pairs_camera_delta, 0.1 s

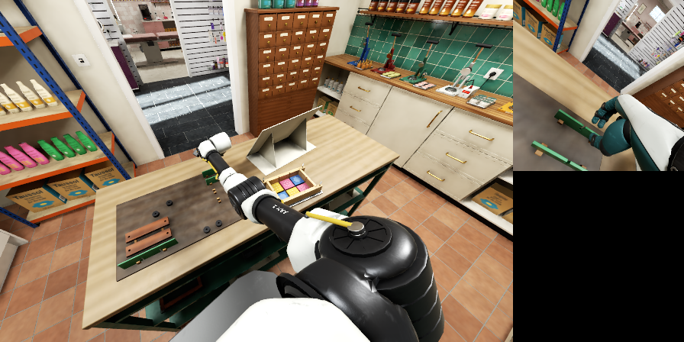R -210 -39 896, 0 69 72, -50 -62 60, 16, tips 15 32 124, 24 63 125, 6 62 125, -10 40 67, -22 39 60. Base. Head -40 46. Camera 693, 0 -69 -72

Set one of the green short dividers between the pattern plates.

position x=+1 y=+0 z=-1 grip=+1 thumb thumb_x=+0 thumb_y=-1 thumb_z=+0 index index_x=+0 index_y=+0 index_z=+0 middle middle_x=+0 middle_y=+0 middle_z=+1 ring ring_x=+0 ring_y=+0 ring_z=+0 little little_x=+0 little_y=+1 little_z=-1 | base forward=+0 left=+0 turn_left=+0.0
